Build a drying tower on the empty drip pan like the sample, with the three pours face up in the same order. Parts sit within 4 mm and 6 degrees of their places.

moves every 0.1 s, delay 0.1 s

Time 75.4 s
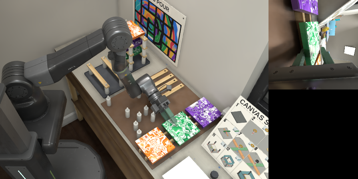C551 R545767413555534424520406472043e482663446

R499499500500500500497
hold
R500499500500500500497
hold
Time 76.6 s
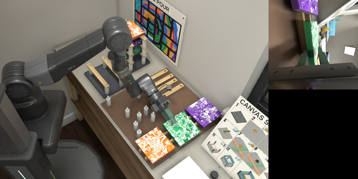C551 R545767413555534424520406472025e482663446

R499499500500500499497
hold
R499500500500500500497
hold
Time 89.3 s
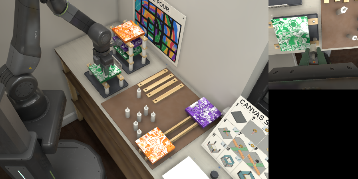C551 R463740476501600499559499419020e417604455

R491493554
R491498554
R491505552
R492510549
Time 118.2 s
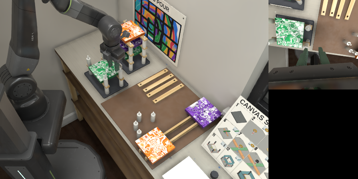C551 R480733466500600500575500434031e424603447

R544524498500505500500
R545524498500505499500
R545524497500505499500
R545524497500505499500
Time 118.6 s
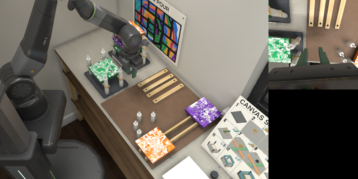C551 R501744465499600500570501429031e442614452

R545524497500505499500
R545524498500505499500
R544524498500505500500
R544524497500505500500
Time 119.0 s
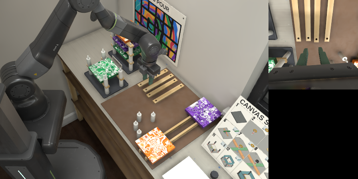C551 R521755464499600500564501423031e458629454

R544523497500505499500
R541521498500504499500
R532516499500503499500
R521510499500502499500
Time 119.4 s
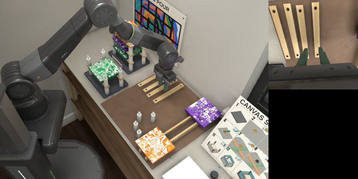C551 R539764463499600500559500420031e470644454

R509504499
hold
hold
R503513502
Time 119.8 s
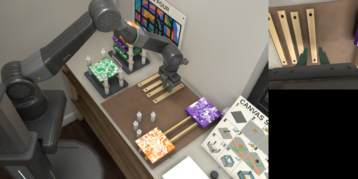C551 R541766463500600500559500419031e472646454

R506527504
R504530503
R500522501
R499511500
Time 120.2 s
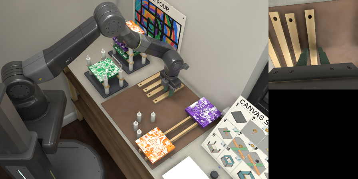C551 R543777464500600500559500419031e476655456

R499503500
hold
hold
R499499499500501500469
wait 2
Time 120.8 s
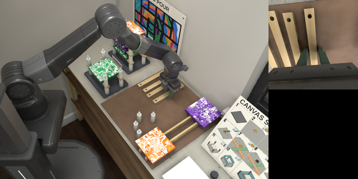C551 R543778464500600500558500419031e476655456

hold
hold
hold
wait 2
R499489500
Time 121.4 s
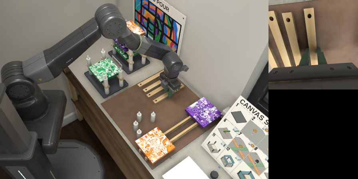C551 R543778464500600500558500419021e476655456

R499478500
R499471500
R499471500
R499476500
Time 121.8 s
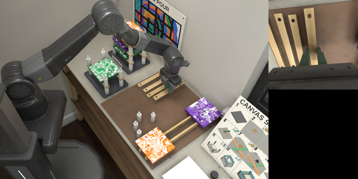C551 R543767464500600500558500419021e473648455

R499484500
R499492500
hold
hold
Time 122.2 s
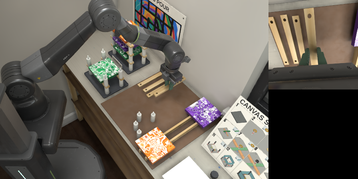C551 R543763464500600500558500419021e471646454

hold
R489495494500494500500
R478490489500488500500
R469486487500485500500
R466485488500483500500
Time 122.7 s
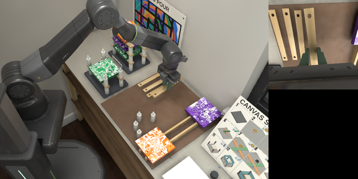C551 R537760461500600500567500426021e467638452

R465484491500482500500
R464484493500481500500
R464485496500481500500
R464485498500482500500
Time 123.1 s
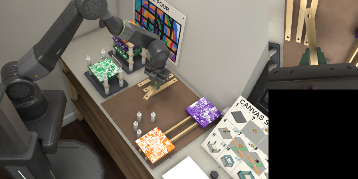C551 R522754457501600500585500448021e457626450

R464485501500482500500
R463485504500482501500
R463485507500482501500
R463485509499482500500
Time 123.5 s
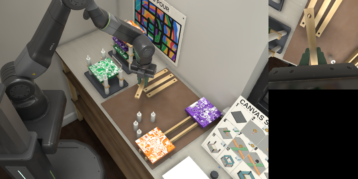C551 R506747459500600500596500474021e445616449

R464486512500482500500
R465487514500482500500
R466489516500482500500
R468490518500482501500
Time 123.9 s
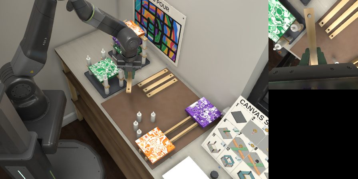C551 R490741464501600500600499501021e433609451

R470492521500482501500
R471494523500482500500
R473497526500481500500
R475498528500481500500
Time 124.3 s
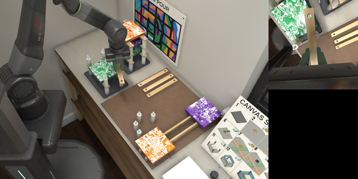C551 R477738474500600500596500529021e424606454

R477500529500482500500
R479501528501484500500
R485501523501488501500
R490501515500492500500
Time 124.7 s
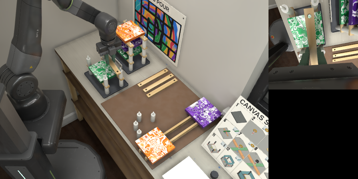C551 R468739486501600500585500553021e420606459

R495500507500496500500
hold
hold
hold
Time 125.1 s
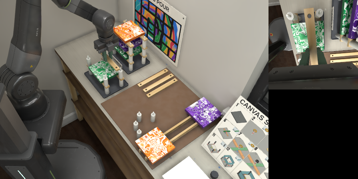C551 R467739489500600500582500558021e419606460

R505502509
R510504516
R509508515
R506511510
